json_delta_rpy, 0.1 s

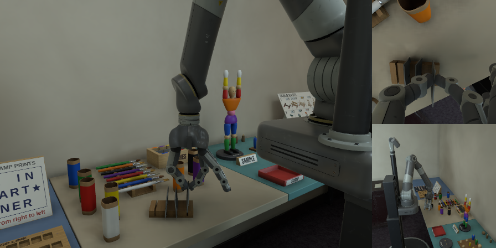R 322 255 83, 0 0 -100, -46 -89 0, 0, tips 0 -12 176, 30 106 171, 0 9 178, -30 107 170. Base. Camera -312 592 403, 87 -45 -20, -46 -89 0

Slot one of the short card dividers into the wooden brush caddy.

{"arm": {"position": {"x": 3.1, "y": -1.0, "z": 13.5}, "rotation": {"roll": -0.2, "pitch": -0.1, "yaw": 4.1}, "index": {"index_x": 0.0, "index_y": -0.9, "index_z": 0.4}, "ring": {"ring_x": 0.0, "ring_y": -2.4, "ring_z": 1.4}}}
